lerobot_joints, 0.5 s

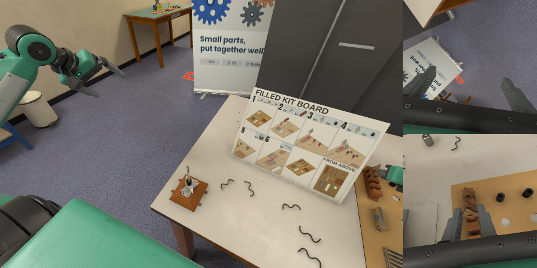R joints 59 65 -70 103 -138 52 52, 693 -407 873, 71 -3 -71, -4 -100 0, 26. L joints -15 73 47 118 80 -85 62, 490 549 1096, 65 -6 -76, -53 67 -51, 110. Torso joints 590. Base. Camera 128 35 1385, 65 30 -70, 42 -91 0
{"right_j1.pos": 59.1, "right_j2.pos": 64.7, "right_j3.pos": -69.9, "right_j4.pos": 102.7, "right_j5.pos": -138.3, "right_j6.pos": 51.8, "right_j7.pos": 52.0, "right_grip.pos": 24, "left_j1.pos": -14.9, "left_j2.pos": 72.5, "left_j3.pos": 46.6, "left_j4.pos": 117.8, "left_j5.pos": 79.9, "left_j6.pos": -84.8, "left_j7.pos": 62.0, "left_grip.pos": 100, "t1.pos": 590.1, "forward.pos": 0.0, "left.pos": 0.0, "turn_left.pos": 0.0}

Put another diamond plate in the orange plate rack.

{"right_j1.pos": 59.0, "right_j2.pos": 64.5, "right_j3.pos": -69.9, "right_j4.pos": 102.6, "right_j5.pos": -138.4, "right_j6.pos": 51.9, "right_j7.pos": 52.0, "right_grip.pos": 0, "left_j1.pos": -14.9, "left_j2.pos": 72.5, "left_j3.pos": 46.5, "left_j4.pos": 117.8, "left_j5.pos": 79.9, "left_j6.pos": -84.7, "left_j7.pos": 62.0, "left_grip.pos": 100, "t1.pos": 590.1, "forward.pos": 0.1, "left.pos": 0.2, "turn_left.pos": 0.0}
